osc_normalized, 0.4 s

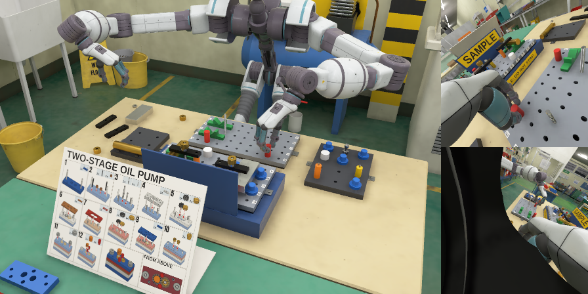R 671 -461 155, -15 0 -99, 4 100 0, 74, tips 22 11 154, 34 105 155, 9 105 155. L 801 233 69, 1 -1 -100, -87 50 -1, 15, tips 21 -38 153, 34 -74 155, 8 -72 155. Base. Camera 2013 506 877, -78 -29 -55, -35 94 -1

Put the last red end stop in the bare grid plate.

[0.000, 0.000, 0.000, 0.000, 0.000, 0.000, -0.24, 0.000, 0.000, 0.000, 0.000, 0.000, 0.000, 0.000, 0.000, 0.000, 0.045, 0.147, 0.263, 0.000, 0.000, 0.000, 0.49, -0.001, 0.052, 0.001, 0.002, -0.064, 0.001, 0.000, -0.073, 0.001, 0.000, 0.000, 0.000]
